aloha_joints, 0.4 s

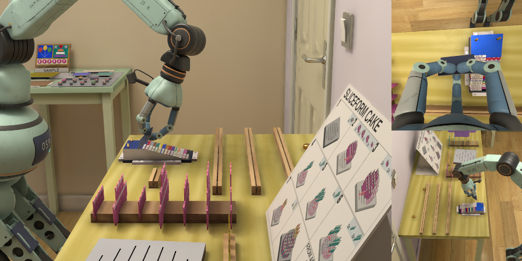R joints 27 42 78 -9 73 -80, 413 -280 87, -41 -4 -91, 49 83 -25, 3, tips 0 -10 133, 9 3 133, -8 5 144. Torso joints 258. Base. Camera 602 -1570 463, -5 96 -27, 100 5 -2
[0.468, 0.730, 1.353, -0.161, 1.283, -1.395, 0.02, 0.000, -0.010, 0.133, 0.009, 0.003, 0.133, -0.008, 0.005, 0.144, 0.258, 0.000, 0.000, 0.000]

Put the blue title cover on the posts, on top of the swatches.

[0.341, 0.897, 1.166, -0.190, 1.615, -1.236, 0.00, 0.000, -0.009, 0.133, 0.008, 0.004, 0.133, 0.000, 0.000, 0.139, 0.258, 0.000, 0.000, 0.000]
